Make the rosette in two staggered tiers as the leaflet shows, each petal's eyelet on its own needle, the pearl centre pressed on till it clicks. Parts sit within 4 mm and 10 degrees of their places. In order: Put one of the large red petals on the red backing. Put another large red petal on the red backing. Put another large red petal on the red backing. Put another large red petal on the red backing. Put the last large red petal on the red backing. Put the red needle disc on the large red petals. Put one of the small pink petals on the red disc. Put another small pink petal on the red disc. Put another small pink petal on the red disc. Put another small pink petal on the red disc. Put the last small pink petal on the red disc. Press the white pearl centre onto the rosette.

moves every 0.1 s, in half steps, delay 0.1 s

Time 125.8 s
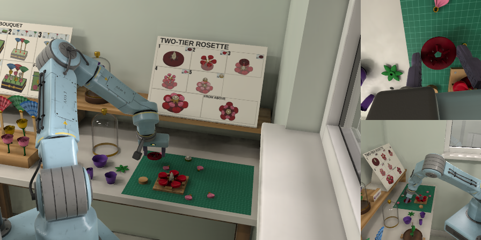C525 R481685557503594533600500491052e419585522

R559480404499514502500
R555484409500514500500e536482494
R544492427500512500500
R531500450498508499500
R519506471
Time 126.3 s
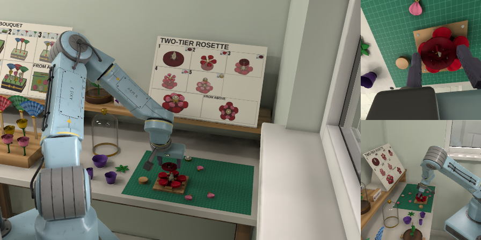C525 R494682536506595532598501479052e428581521

R509508488
R501506496
R501502498
hold
hold
R499500502
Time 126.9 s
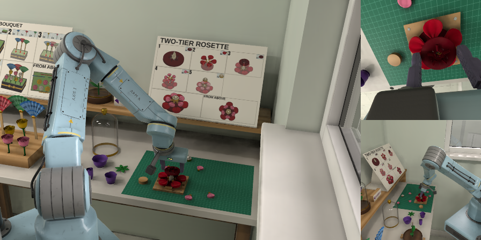C525 R495683534507595532598500479052e430581522

R497500501502502501500
R497502501
R497506501
R499510502
R500512500
R500514500
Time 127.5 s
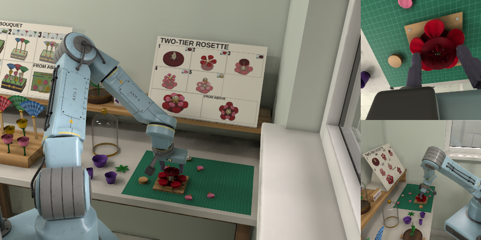C525 R495684534507594532598501478052e430583522

R500518500501500498500
R500516500
R500514500
R500508500
R500504500
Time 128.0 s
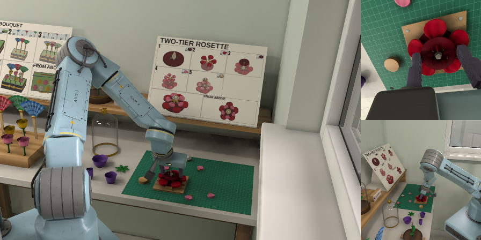C525 R495688534507594532598500478052e430586524

R500502500
hold
hold
R500500500500500500510
R500500500500500500508
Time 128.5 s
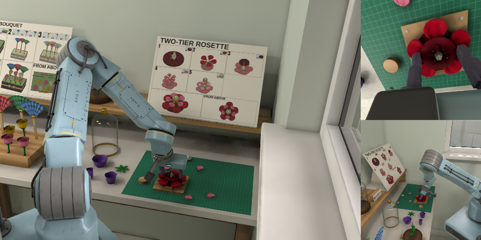C525 R495689534507594532598500478053e431586525

hold
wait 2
R500498500
R498496499
R499492497
R500486494
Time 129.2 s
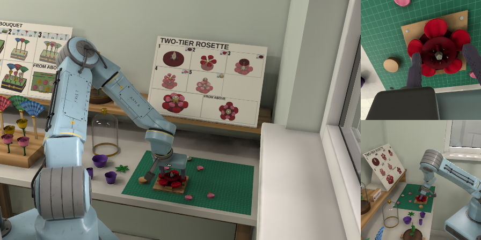C525 R495688534507594532598500478060e430585524

R504476482499502502500
R512470466497504501474
R531474445496508500500
R547486430496512500500
R556502423495512502500
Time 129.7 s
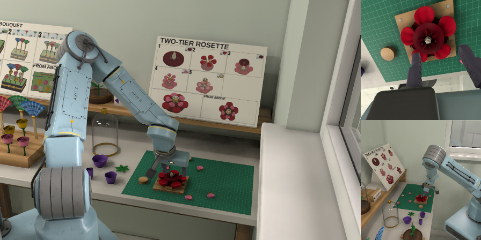C525 R501682523509595530596500472036e436580521

R556516425495512502500
R546526440496510500500e558530517
R527530461496508500500
R513524481
R504514495
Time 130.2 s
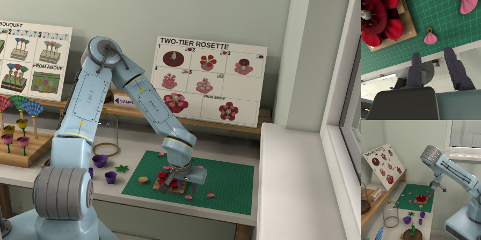C525 R510687509509596525593500465034e450586524

R500506500
hold
hold
hold
R499502502
R500506504500502500500
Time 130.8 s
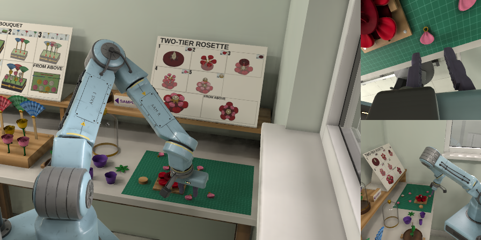C525 R511689509510596525594500465034e450587525

R502510511500504500500
R503514514502506501500
R501516513
R502518511500504500500
R503518510
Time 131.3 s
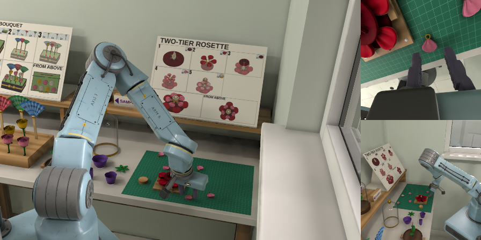C525 R511692512510596526592501461034e450589526

R502518505
R501512503
R501508503
R504504501
R504500500
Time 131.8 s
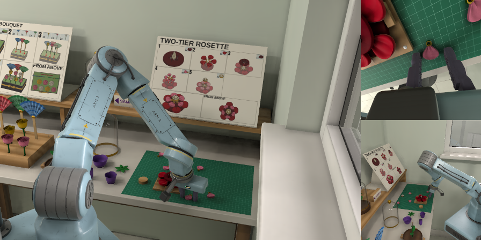C525 R512696513510596525592500460034e452592528

hold
R501500498
R501500498500500500485
hold
R500500500
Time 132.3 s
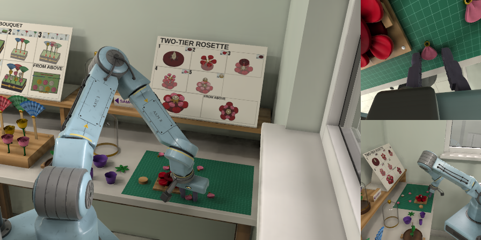C525 R512695513510596525592501461024e452592527

hold
R500500500500500500492
hold
hold
hold
R500494500
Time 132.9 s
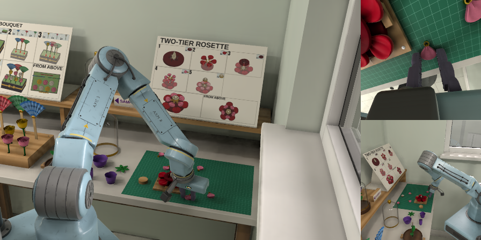C525 R512695513510596525592501461023e452592527

R499484502
R491468507500498500500
R479458518500492500500
R458456533500484500500
R442462547500480500500
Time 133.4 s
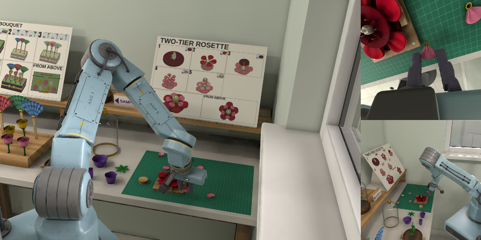C525 R506686519508596526595500468023e444584524

R442476547502480501500
R451490540502482501500e451492495
R469500525500488500500
R485506512
R496506505
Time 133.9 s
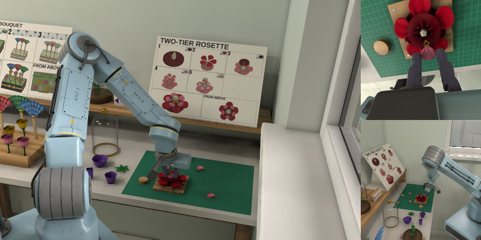C525 R497684526505596527598500479023e433582522

hold
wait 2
R501500498
R501502498
R501504498
R500508500
